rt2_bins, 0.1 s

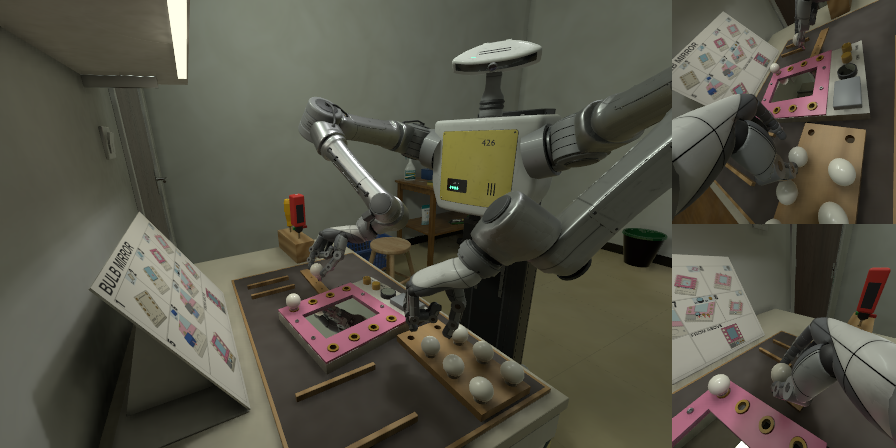R 600 -146 93, 63 -4 -78, 15 -97 17, 15, tips 15 30 134, 16 72 135, 7 49 68, -11 47 60. L 586 181 83, 0 0 -100, -52 85 0, 24, tips 14 -23 134, 16 -80 136, 7 -47 80, -11 -43 72. Base. Camera 1000 444 426, -59 -75 -29, -77 63 -5

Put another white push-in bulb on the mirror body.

0 138 138 127 125 116 132 255 128 128 128 128 128 128 128 128 128 128 128 128 128 128 128 128 128 128 195 128 128 128 128 128 128 128 128 128 128 128 128 128 128 128
